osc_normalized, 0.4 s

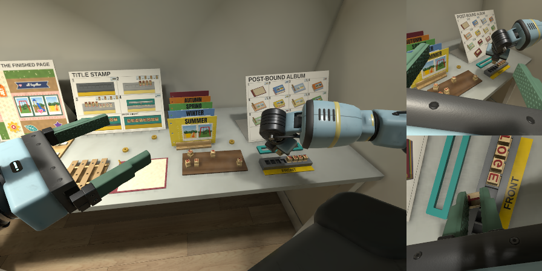R 455 -516 883, 8 -59 -80, -99 -11 -2, 16. L 419 -11 1160, 38 -92 -7, -92 -37 -9, 110. Base. Camera 187 -39 1328, 68 -35 -64, -46 -89 0

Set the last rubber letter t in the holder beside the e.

[-0.066, -0.087, -0.045, -0.011, 0.012, -0.446, 0.84, 0.000, 0.000, 0.000, 0.000, 0.000, 0.000, -1.00, 0.000, 0.000, 0.000]
